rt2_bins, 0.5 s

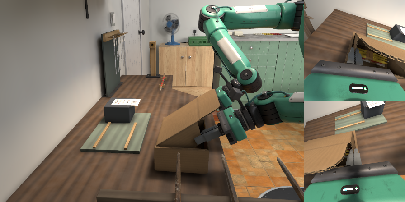R 609 -19 108, 78 -22 -59, -30 -95 -6, 2. L 673 184 112, 86 -22 -47, -21 -98 7, 2. Base. Camera 899 810 464, -14 -93 -34, -99 15 -2

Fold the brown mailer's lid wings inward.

0 128 128 128 127 127 129 247 126 128 121 126 113 127 247 128 128 128
